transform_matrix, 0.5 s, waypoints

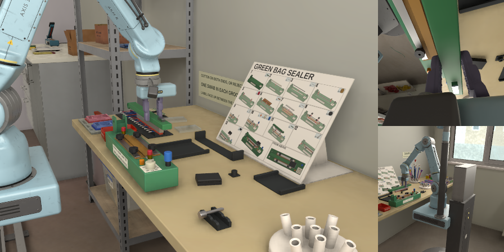R 447 -20 150, 0 -1 -100, 100 -1 0, 26. Base. Camera 79 -977 417, 44 85 -28, 89 -46 0
matrix: 0.010 1.000 0.001 0.447 1.000 -0.010 -0.007 -0.020 -0.007 0.001 -1.000 0.150; gripper: 0.026
base: 0.000 0.000 0.000

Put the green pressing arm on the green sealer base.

matrix: 0.019 1.000 -0.006 0.403 1.000 -0.019 -0.007 -0.021 -0.007 -0.005 -1.000 0.136; gripper: 0.000
